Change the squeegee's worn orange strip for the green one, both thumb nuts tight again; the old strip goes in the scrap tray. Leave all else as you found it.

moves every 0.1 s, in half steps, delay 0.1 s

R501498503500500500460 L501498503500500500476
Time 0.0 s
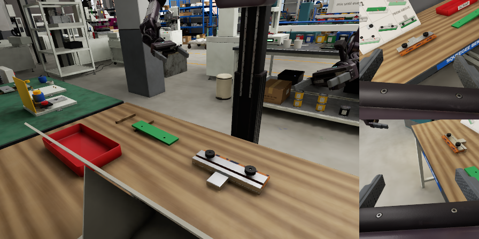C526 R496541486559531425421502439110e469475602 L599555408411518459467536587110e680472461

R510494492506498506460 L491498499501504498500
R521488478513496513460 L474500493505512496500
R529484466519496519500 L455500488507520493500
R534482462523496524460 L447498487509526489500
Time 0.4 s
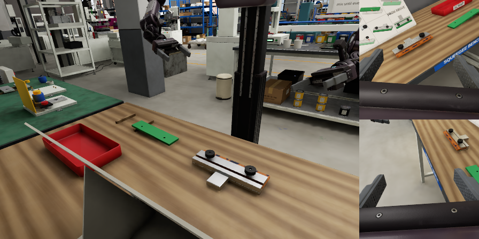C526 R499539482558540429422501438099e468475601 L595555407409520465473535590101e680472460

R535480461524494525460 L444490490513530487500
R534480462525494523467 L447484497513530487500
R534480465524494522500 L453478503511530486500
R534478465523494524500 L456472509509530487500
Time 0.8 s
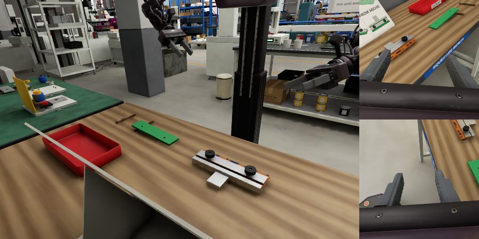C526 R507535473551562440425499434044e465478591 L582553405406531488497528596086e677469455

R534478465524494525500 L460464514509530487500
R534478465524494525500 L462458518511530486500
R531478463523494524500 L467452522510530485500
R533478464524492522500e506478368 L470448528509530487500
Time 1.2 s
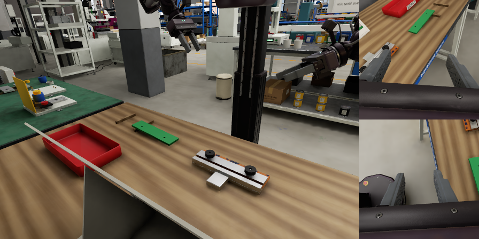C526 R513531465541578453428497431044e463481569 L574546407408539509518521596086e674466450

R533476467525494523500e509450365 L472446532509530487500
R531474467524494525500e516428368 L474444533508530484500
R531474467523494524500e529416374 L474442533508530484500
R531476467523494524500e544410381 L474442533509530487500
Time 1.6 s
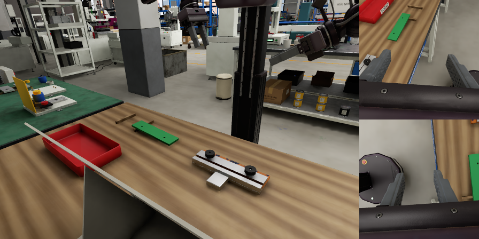C526 R521526456526593473432498426044e465471540 L567533413420549534544510589086e670465446

R532476466523494524500e562412385 L476446530509528487500
R532474466523494524500e577402395 L479456525508524488500
R530474469524494522500e589396410 L485470519504516493500
R526474471520494520500e602408423
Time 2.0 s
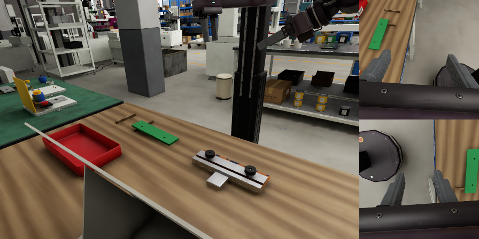C526 R528521447509599491436499423044e478451516 L562522418432553551561501579086e661468439

R519480481512496515500e580442449
R508490495505498508500
hold
hold
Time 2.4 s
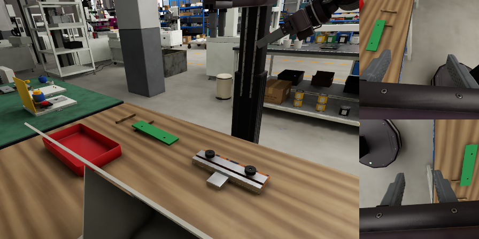C526 R532518443499600500438500421044e493437505 L563522418433553553562500579086e659468438

hold
hold
R505498503
R506496506 L506496506
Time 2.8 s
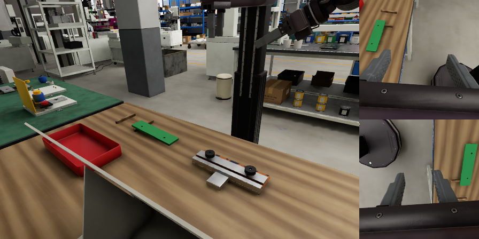C526 R531518443500600500438500421044e493437505 L562522419433553553562500579086e659468438

hold
R500498507
hold
hold
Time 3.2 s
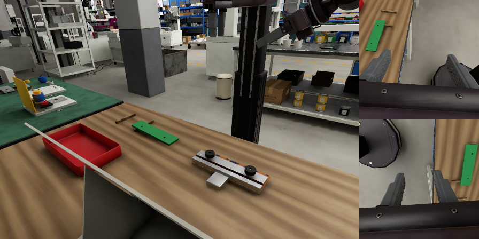C526 R532517444500600500438500421044e493437505 L562522419433553552562500579086e659467438

hold
B504503499
B511507499
B519511498
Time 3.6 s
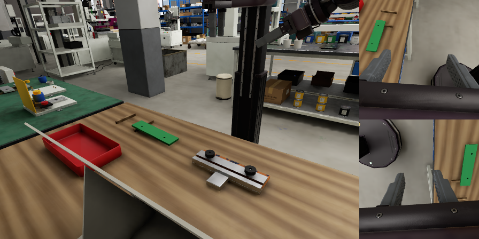C526 R531517443500600500438500422044e493437504 L562521418433553552562500578086e659467437

B526516497
B532520497
L498500499500502500500 B536522496
B540525496
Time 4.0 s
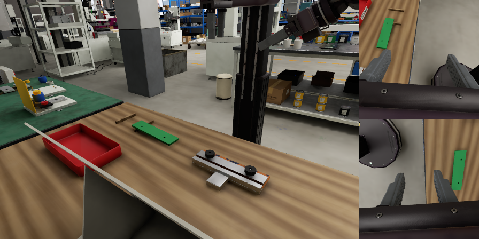C526 R529518428500600500437500422044e491438492 L559522403434553553563500578086e656468424

B543527495
B545527495
B545527495
B544527495
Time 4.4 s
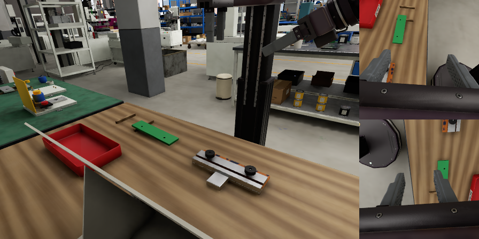C526 R525517407500600500436500423044e488437472 L554521381435553555564500577086e652468401

B542526495
L500498507 B539524496
R500498507 B534521497
B529518497
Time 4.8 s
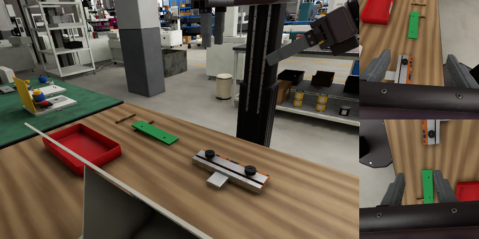C526 R520518386500600500435500424044e484437452 L549522360436553556565500576086e647467378

B523514497
B516510498
B509505499
hold
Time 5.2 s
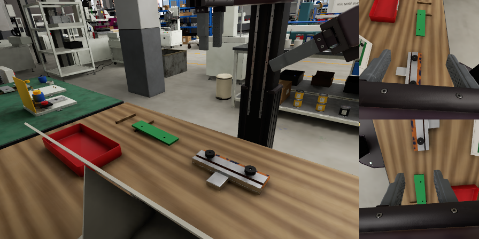C526 R517518376500600500435500424044e481437440 L547522350436553556566500575086e645467366

hold
hold
hold
hold
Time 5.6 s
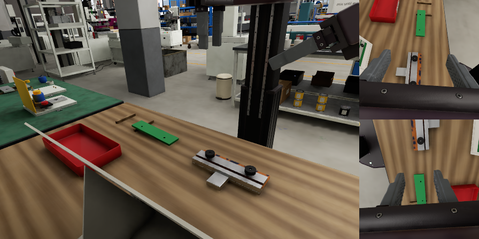C526 R517517377500600500435500424044e481437440 L547521351436553556566500575086e645467365

hold
hold
hold
hold
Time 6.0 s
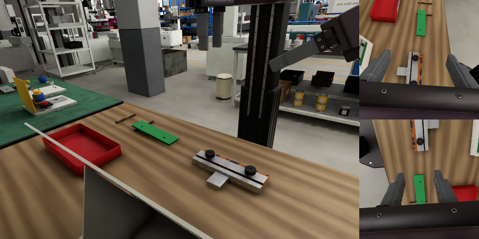C526 R517518376500600500435500424044e481437439 L547522350436553556566500575086e644468364

hold
R500500504 L500500504
R501508503e506510494 L501506503e491512496
R501518503e505520496 L501516503e492522497
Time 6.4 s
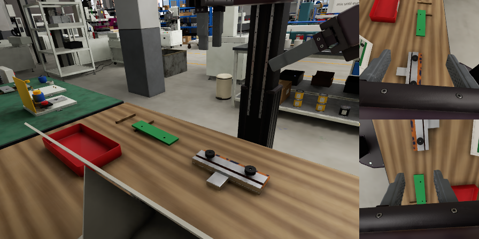C526 R517518376500600500435500424044e481437439 L547522350436553556566500575086e644468364

R501526503e505528496 L500526504e493530496
R500532504e505536496 L500532504e493536496
R500540504e505542496 L500540504e492542497
R500546504e505544496 L500546504e491544496
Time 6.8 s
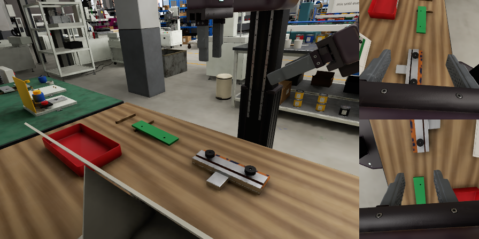C526 R517525376500600500435500424044e481443439 L547529350436553556566500575086e644473364

R500544504e505542496 L500544504e491544496
R500538504e505540496 L500538504e492542497
R500534504e505538496 L501534506e495538497
R500534504e505538496 L500534504e493540496
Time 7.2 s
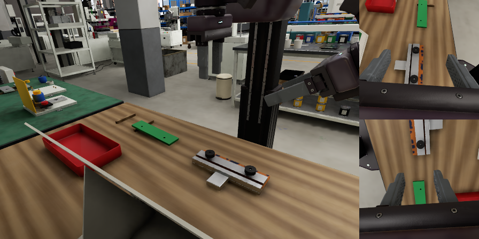C526 R517534376500600500435500424044e481453439 L547538350436553556566500575086e644482364

R500538504e505540496 L500536504e492542497
R501534503e505538496 L500534504e492540497
R501532503e505536496 L500532504e493538496
R500536504e505538496 L500534504e493540496
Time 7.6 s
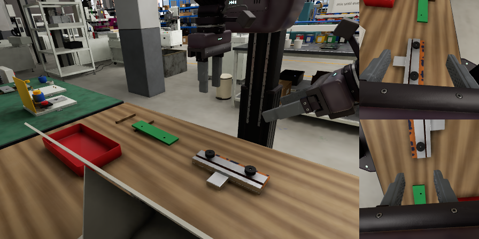C526 R517543376500600500435500424044e481461439 L547547350436553556566500575086e644491364

R500538504e505540496 L500536504e493542496
R501538503e505542496 L501540503e492544497
R501538503e505542496 L501538503e492542497
R500536504e505540496 L501536506e495540497
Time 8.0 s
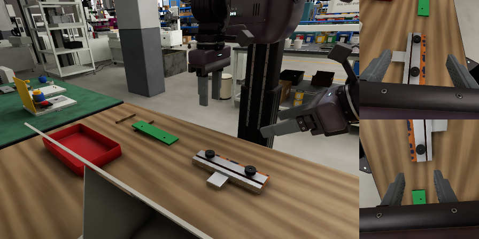C526 R517552376500600500435500424044e481470439 L547556350436553556566500575086e644499364

R500536504e504540498 L500536504e495542497
R500538504e504542498 L500538504e493544496
R500542504e505544496 L500540504e492546497
R501540503e505542496 L500540504e492544497
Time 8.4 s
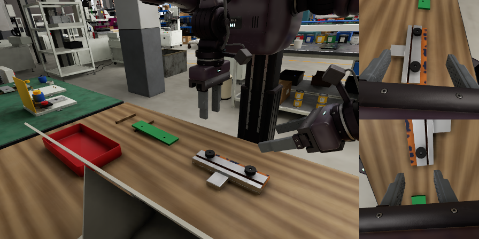C526 R517560376500600500435500424044e481478439 L547564350436553556566500575086e644508364

R501538503e505540496 L501538503e492540497
R501534503e505536496 L501532503e495538497
R500536504e504540498 L500534504e495540497
R500538504e504542498 L500538504e495544497
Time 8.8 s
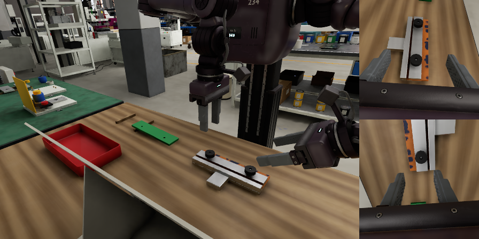C526 R517569376500600500435500424044e481487439 L547573350436553556566500575086e644517364

R500538504e504542498 L500538504e494546498
R501532503e505538496 L501532503e495542497
R501524503e505532496 L502524504e495534497
R500514504e504520498 L501512503e495522497
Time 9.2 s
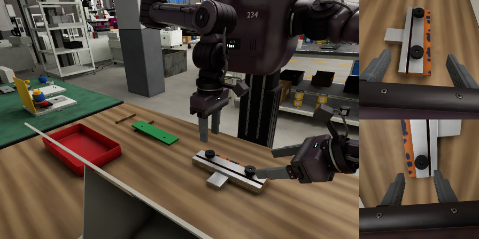C526 R517577376500600500435500424044e481496439 L547581350436553556566500575086e644526364

L500504504
hold
hold
hold
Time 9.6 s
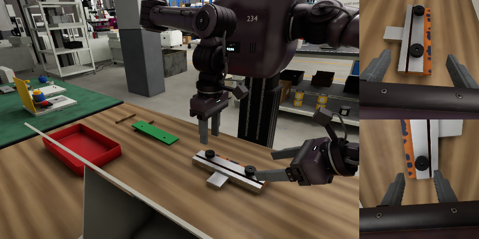C526 R517578376500600500435500424044e481498439 L547582350436553556566500575086e644528364

R501500503500546500500e508484498 L493516503500500500496
R501500503500592500500e516460498 L488532504e482504491
R499498502500606500500e519454500 L491536506500498500500e485506493
R501498503500606500500e519460500 L496534502
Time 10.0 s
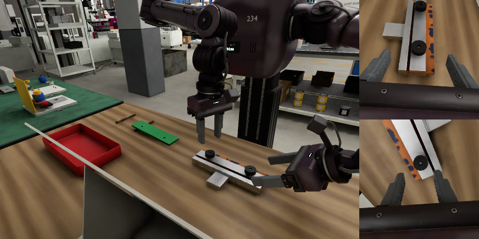C526 R517579376500600500408500460044e483494440 L545587350436553556566500575082e643529364

R502500504498606499500e516468501 L500534504
R501500503497608501500e512480500 L500530504
R498498503500608500500e508492498 L500518504
R498498503500608500500e505502496
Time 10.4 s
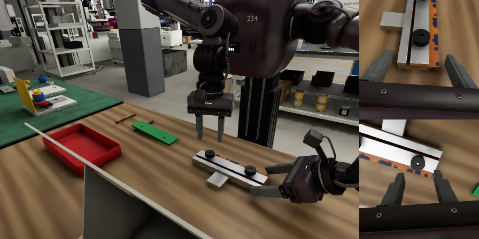C526 R517579376500600500408500540044e485486440 L545594350436552556565500576082e641531364

R501498503500608500500e505504496
R502500504500608500500e505502496 L501498503
R501500503500608500500e502506497
R500500504500606500500e502504497
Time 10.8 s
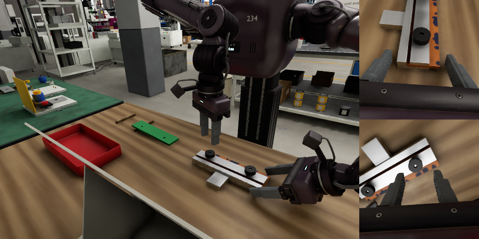C526 R517578376500600500468500595044e486486440 L545594350436553555565500576082e641532364

R500498504500606500500e504500498
R501498503500608500500e504502498
R501500503500608500500e505504496
R501498503500606500500e502506497
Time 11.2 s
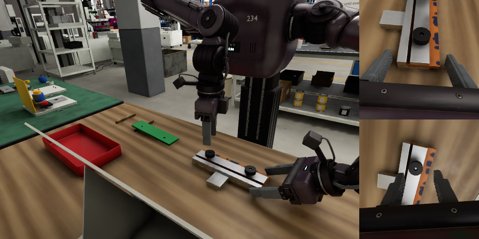C526 R517579376500600500548500588044e485486440 L545594350436553555565500576082e641532364

R500498504500606500500e502504497
R500500504500608500500e504500498
R498500503500608500500e504502498
R501498503500606500500e505504496
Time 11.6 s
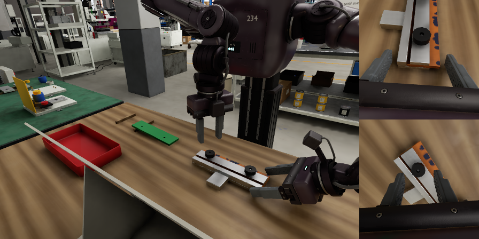C526 R517579376500600500597500525044e485486440 L545594350436553555565500576082e641532364

R501498503500608500500e500512496
R501502503500600500496
R498516496500560500500
R499528490500520500500
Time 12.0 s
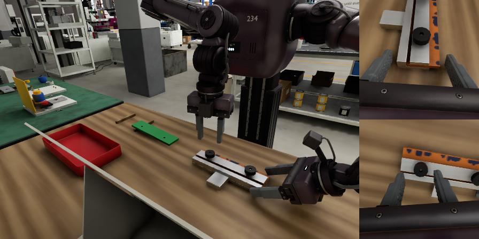C526 R517579376500600500588500452044e485489440 L545594350436553555565500576082e641532364

R500534493
R501536498
R501534503498500499500
R500530504
